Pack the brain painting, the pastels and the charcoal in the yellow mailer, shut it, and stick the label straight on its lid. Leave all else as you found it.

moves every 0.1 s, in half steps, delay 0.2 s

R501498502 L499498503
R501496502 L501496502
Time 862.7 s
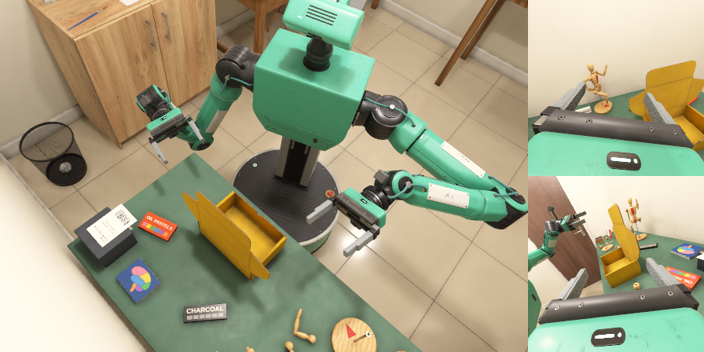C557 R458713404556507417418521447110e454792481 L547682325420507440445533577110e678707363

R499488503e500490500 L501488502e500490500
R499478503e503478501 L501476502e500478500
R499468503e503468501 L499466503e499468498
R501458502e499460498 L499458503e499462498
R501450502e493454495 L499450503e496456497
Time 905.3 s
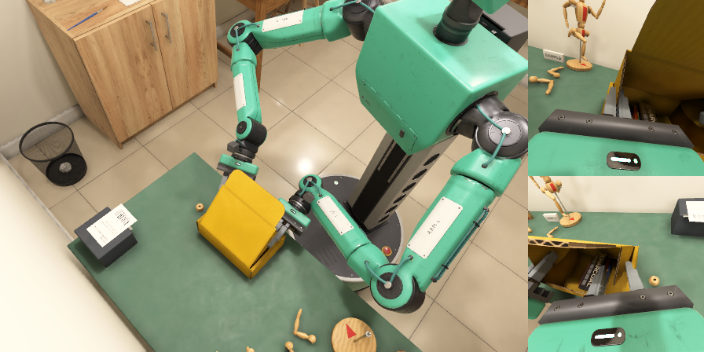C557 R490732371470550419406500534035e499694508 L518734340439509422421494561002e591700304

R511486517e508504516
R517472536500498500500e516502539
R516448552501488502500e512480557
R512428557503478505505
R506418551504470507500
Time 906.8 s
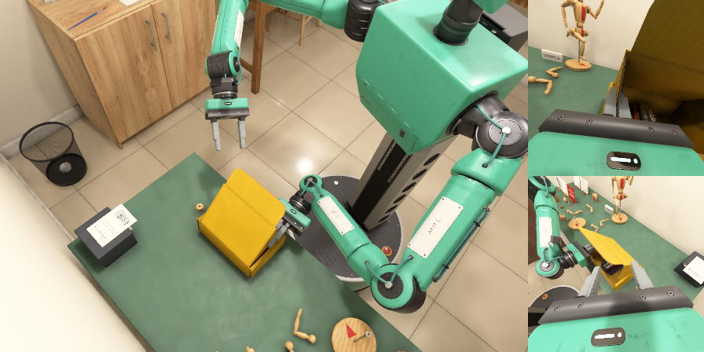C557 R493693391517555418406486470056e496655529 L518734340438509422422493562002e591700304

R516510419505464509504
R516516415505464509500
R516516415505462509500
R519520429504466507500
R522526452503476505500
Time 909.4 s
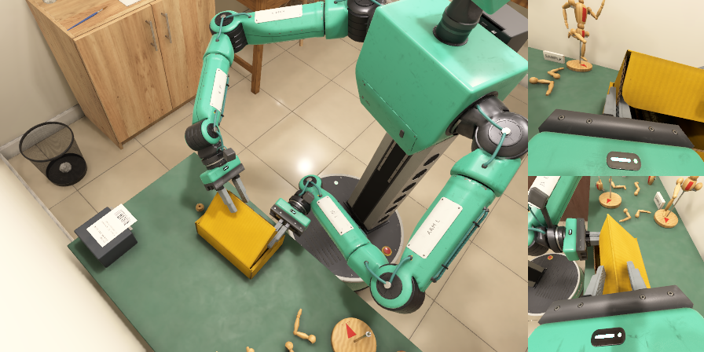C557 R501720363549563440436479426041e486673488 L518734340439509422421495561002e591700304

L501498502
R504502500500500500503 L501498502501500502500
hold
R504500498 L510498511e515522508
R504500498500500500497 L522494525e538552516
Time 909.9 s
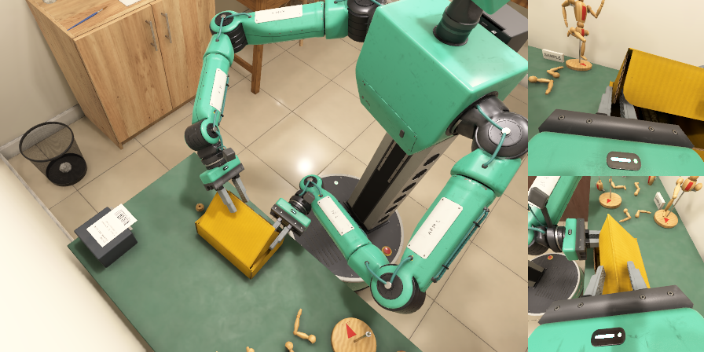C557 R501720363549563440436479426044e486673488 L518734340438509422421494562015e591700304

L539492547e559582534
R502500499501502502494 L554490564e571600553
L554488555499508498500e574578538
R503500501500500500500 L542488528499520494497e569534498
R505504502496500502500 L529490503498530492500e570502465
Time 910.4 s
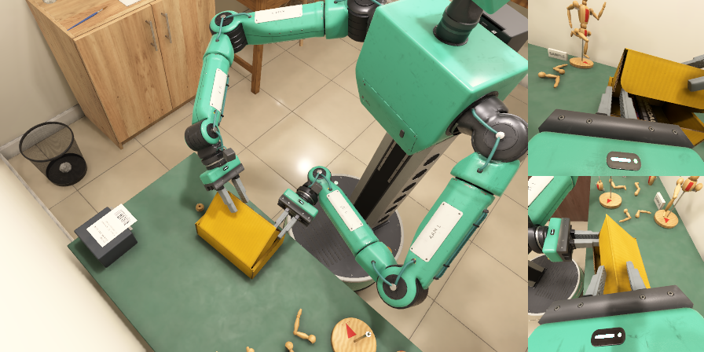C557 R501720363549563440436479426039e486672487 L525733349438510422421494562015e602717311

R507510505492500506500 L522490491499534489500e573486450
R509520509486500512500 L518490486499534489500e565472443
R512526514478500518500 L518492486499534489500
R515532515475500522500 L518490486500534487500
R512536514474500523505 L519492488500534487497
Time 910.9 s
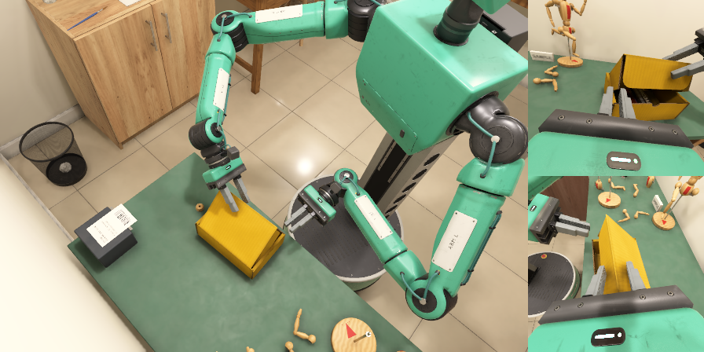C557 R502722364546561436437471428039e487674491 L533730351421516440440500580012e621718303

R512538514479498520500 L519492488501534488500
R513542516487498514514 L519492488501534488500
R513540516501498502500 L520490487500534487500
R514540518516498487500 L521492489498534488500
R512534514524498481500 L521492489499534489500
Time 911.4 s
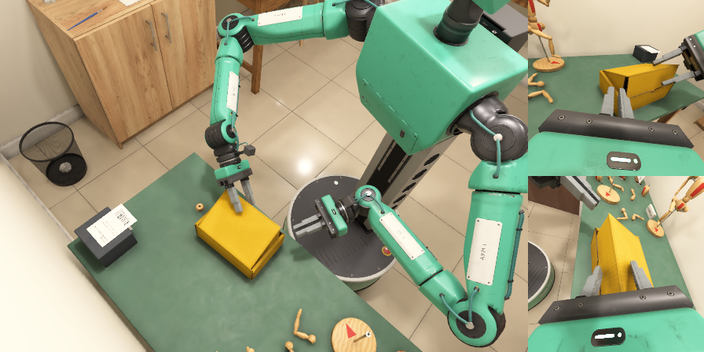C557 R505731367536554424445447436054e492684500 L538728348409526468468506595009e635701287

R509528509525498480500 L521492489501532488503
R505522504521500484500 L518492491500526491503
R501520502516500487500 L513494495501518493496
R501514502510500493500 L506496499500510496500
R502514504505500497500 L503498501
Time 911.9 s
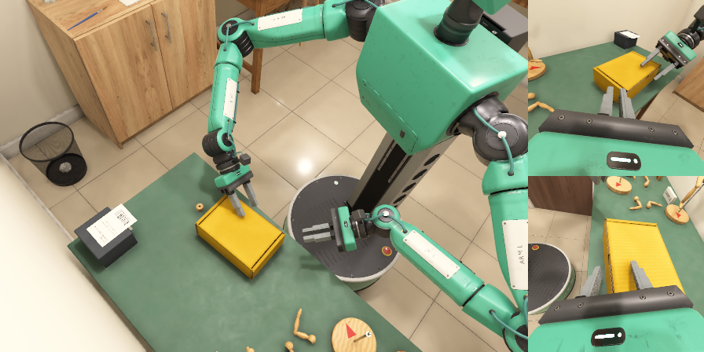C557 R507740370545561435440467427054e491684496 L543726344407536495498508600012e650682277

L500500500500502500500
hold
hold
hold
R502492504e493484495 L490498498499506498500
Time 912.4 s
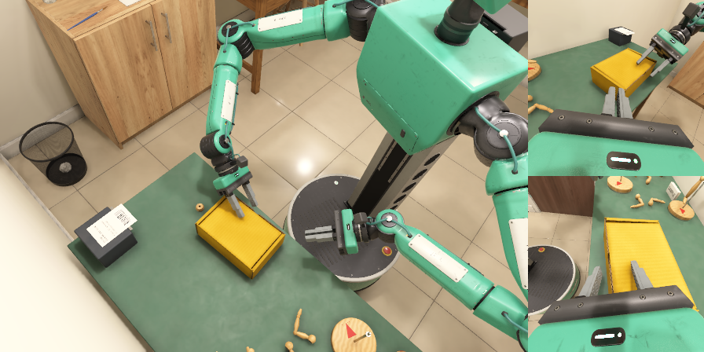C557 R507740370547561436439471426055e491685495 L544726344408538500503507600005e652679277

R498470505505502497500e491476500 L478496496499514494500
R479446507502512490500e493476513 L467494493500524491500
R462440513500520482500e498482526 L461492491499530489504
R450444517497524477500e502490530 L456490489500534487504
R446452517498528474500 L453490489500534487492
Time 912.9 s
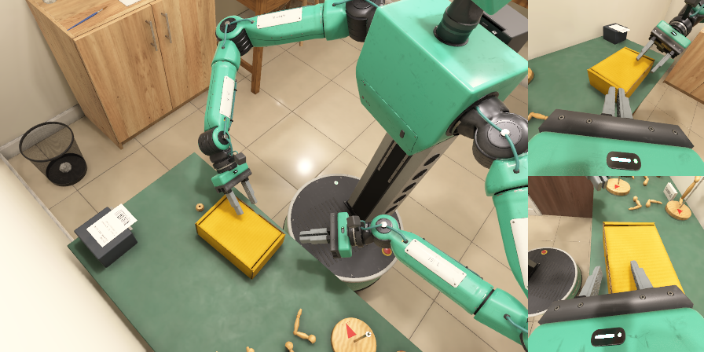C557 R505735370547560436435474428054e490681496 L539726342410542509513507599005e651675275

R447462515498528474500 L453492489500534487500
R450468513496528475500 L456492489500534487500
R453474509496528475500 L458492488500534487500
R460480505496528475500 L459492487501530488500
R465488503497528477500 L468490487500522491500
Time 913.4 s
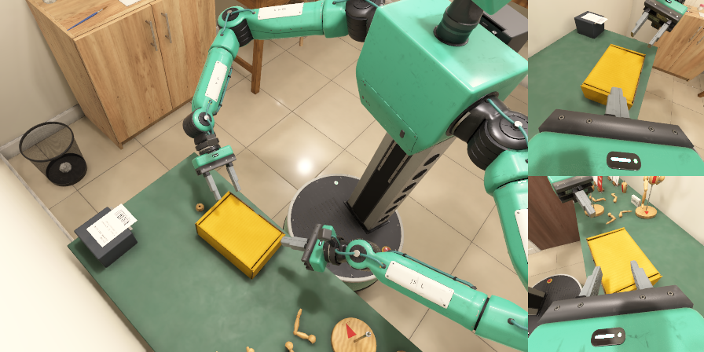C557 R491723374542549423415491448054e491679505 L527724339423552536544504590000e638655271

R466494500499528476497 L482492491499516494500
R469498496498528474497 L494496497498508496500
R470500495496528475500 Le477484508
R470500495497526477500
R469500496497528477500
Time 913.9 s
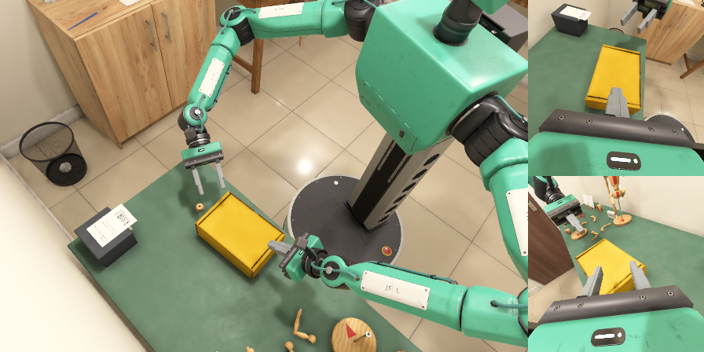C557 R480720374531538413405512471051e493682508 L519722336435557550561500580000e621634274

R469502496499528476500
R469502496498528474500
R469500496496528475500
R469500496497528477500
R469500496499528476500
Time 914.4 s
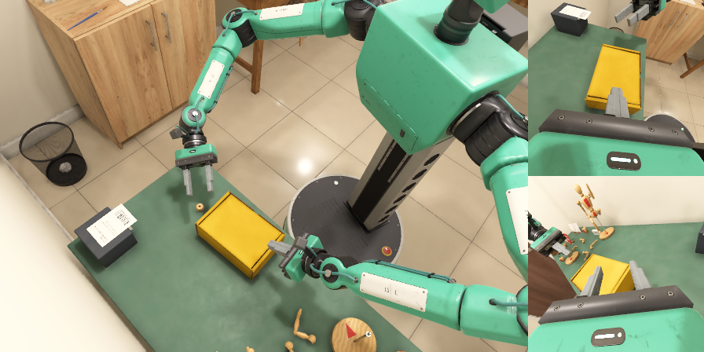C557 R471721372516531406406534496051e495684509 L519723336435557550561500580000e620633274

R470502498499528476500
R468500499497528477500
R468500499496528475500
R468502499496528475500
R470502498499528476500
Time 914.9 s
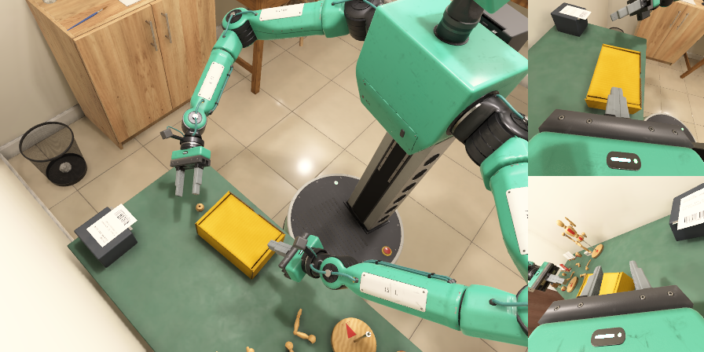C557 R462722371497528404419555518051e494684509 L519723336435557550561500580000e620633274

R470502498499528476500
R468502499497528477497
R468502499496528475500
R469502501498526474500
R467502502499528476500
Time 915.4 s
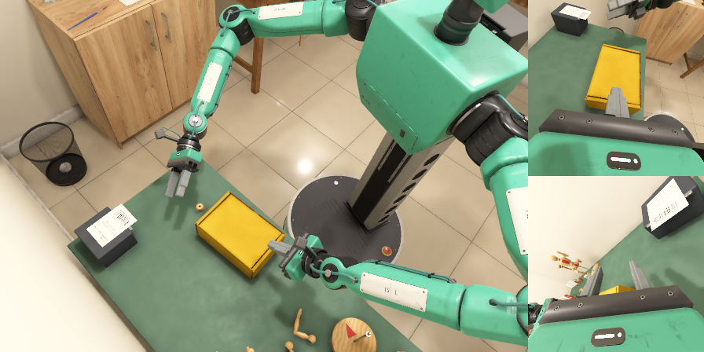C557 R452723370478529407441573536049e492679507 L519723336435557550561500580000e620633274

R469502501499528476500
R469502501499528476500
R469504501499528476500
R469504501497528477500
R470504500497526477500
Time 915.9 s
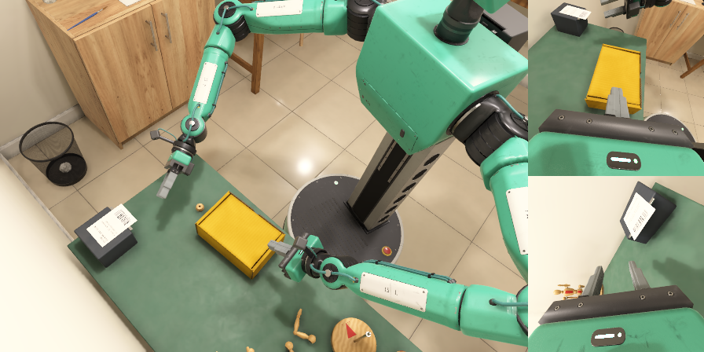C557 R443725370463534414471584546048e488671501 L519723336435557550561500580000e620633274

R471504502498528474500
R470502502498528474500
R471504502499528476500
R471504502499528476497
R473504501497526477497
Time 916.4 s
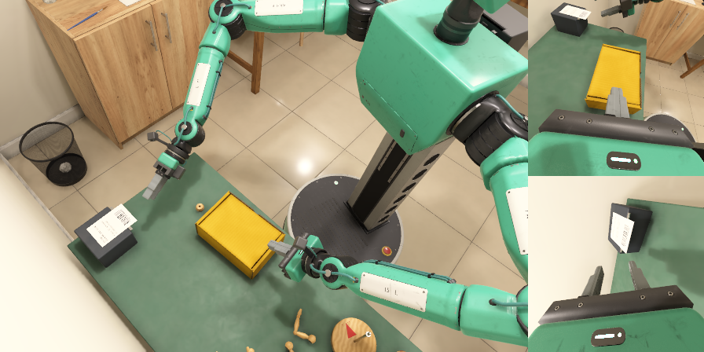C557 R435727370451543425505588547048e485664494 L519723336435557550561500580000e620633274

R474504502498524479500
R481504503500518482500
R488498502498514488500
R496500502
L501498502
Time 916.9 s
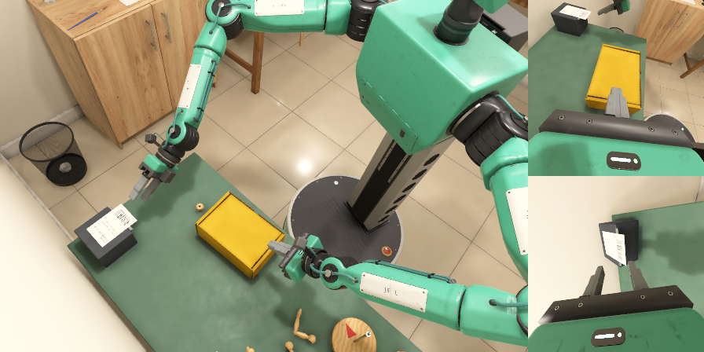C557 R427728370445553436533585542045e484658486 L519723336435557550561500580000e620633274

hold
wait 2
R501498502
R499498503
hold
hold
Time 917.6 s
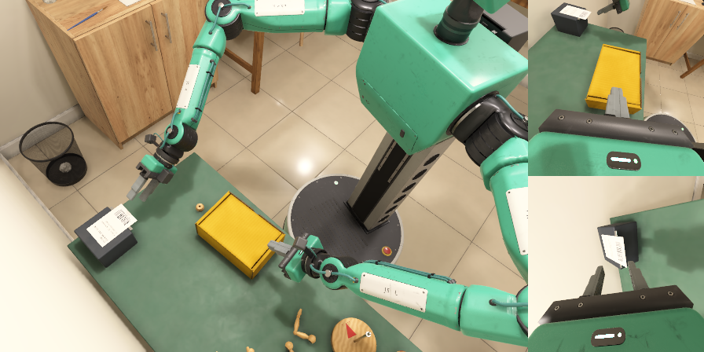C557 R426729370444554437536584540045e484658485 L519723336435557550561500580000e620633274

hold
R492512497500502500500
R481526490502504499500
R476532481
R473530474500502500500
R474522477
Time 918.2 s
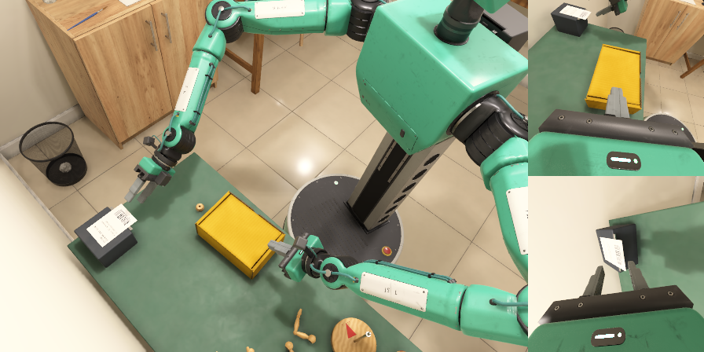C557 R424732369443555439537584540045e484660482 L519723336435557549561500580000e620633274

R482514483
R491504491
hold
hold
R502498504500500500460
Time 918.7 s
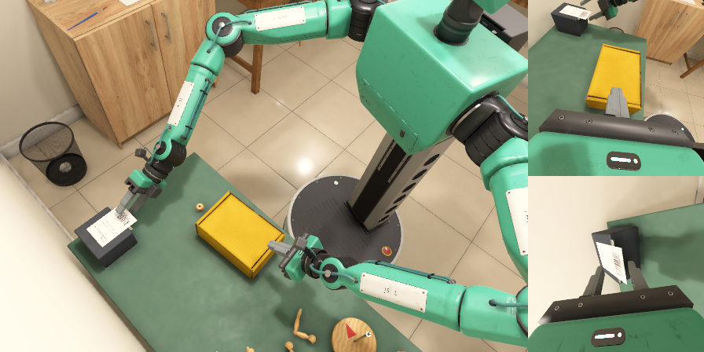C557 R418738363443555439538584540045e485664472 L519723336435557550561500580000e620633274

R502498504500500500460
R501498502500500500469
hold
hold
R505506504
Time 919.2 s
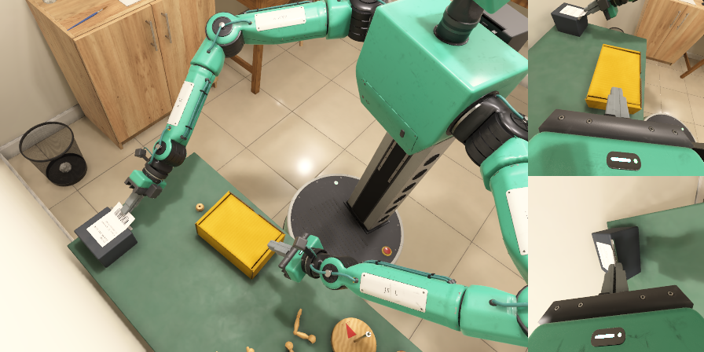C557 R418737363443555439537584540001e485664472 L519723336435557550561500580000e620633274

hold
hold
R511486512
R519466519
R527438526
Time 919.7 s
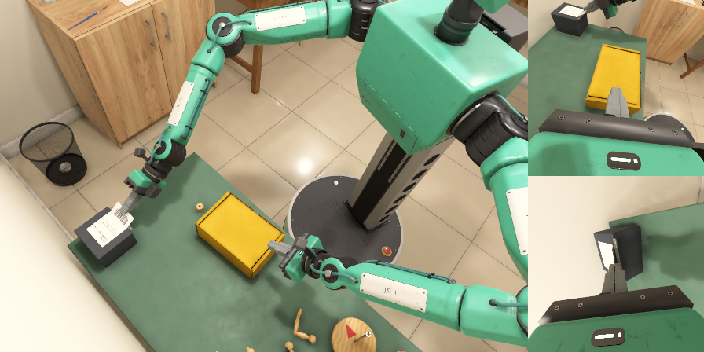C557 R418737363442554439537584539000e485664473 L519723336435557550561500580000e620633274

R528420524
R541418514
R563426503500498500500
R587448493
R602474487500496500500
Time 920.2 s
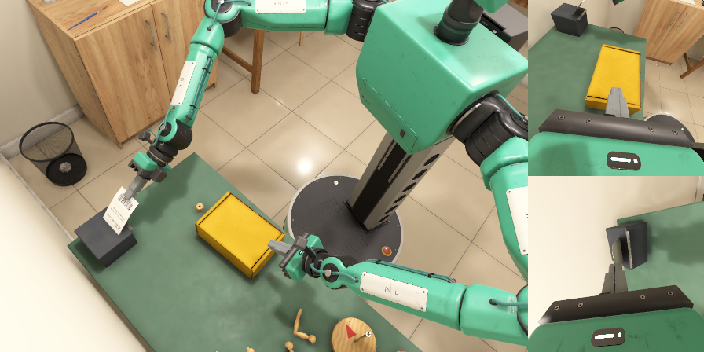C557 R424721368443555439538584540000e483652483 L519722336435557550561500580000e620633274

R608484486
R610486485500496500500e500506496
R611492484e499502489
R611496484e499508480
R610500485500496500500e500518478
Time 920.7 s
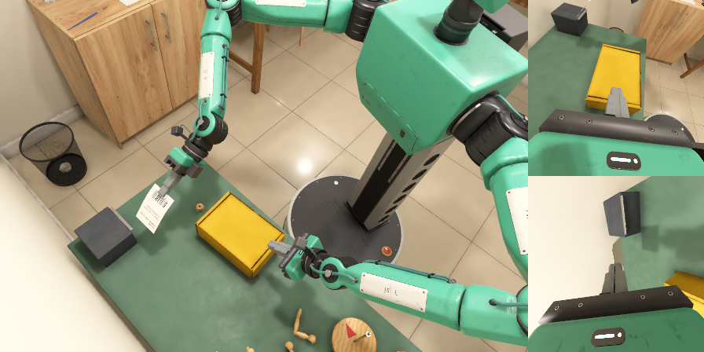C557 R451713365444555438536584541000e483650487 L519723336435557550561500580000e620633274

R611504484e499518469
R612512486499496498500e501524463
R608516486e502526456
R603516486500498500500e503528451
R597516487500496500500e507532449
